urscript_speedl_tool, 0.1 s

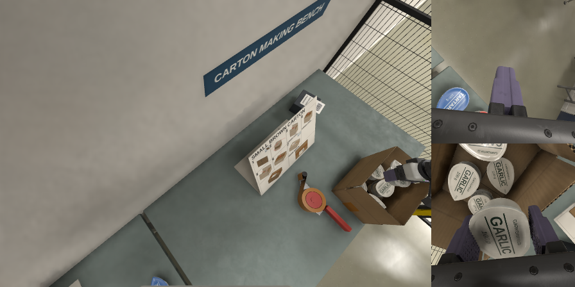R 682 668 125, -1 100 0, -100 -1 8, 62. L 82 668 -576, 58 68 -45, -14 -46 -88, 0. Base. Head 0 69. Camera 1765, 0 93 36, 100 0 0

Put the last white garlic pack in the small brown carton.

speedl(in_tool([-0.028, -0.073, 0.228, 0.02, -0.01, -0.08]), a=5) # right
rq_move(89) # right
speedl(in_tool([0.000, 0.000, 0.000, 0.00, 0.00, 0.00]), a=5) # left
rq_move(254) # left
set_base([0.000, 0.000, 0.00])
set_head([0.00, 0.00])
